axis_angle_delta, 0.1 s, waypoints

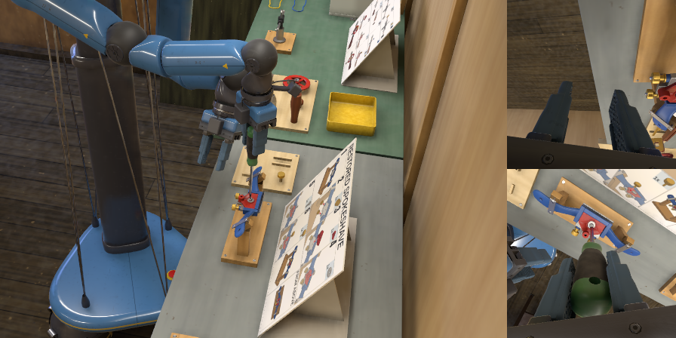R 471 307 292, 0 -1 -100, 96 29 -1, 34. L 367 230 165, 37 -34 -87, 67 74 0, 42. Base. Camera 1532 5 1157, -73 21 -65, 24 97 4

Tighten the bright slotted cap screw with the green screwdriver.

right position: -0.1 0.0 0.6; rotation: 0.00 0.00 1.00 33.6; gripper: 0.0
left position: 0.0 -0.1 0.0; rotation: 0.27 -0.08 0.96 0.4
base: 0.0 0.0 0.0
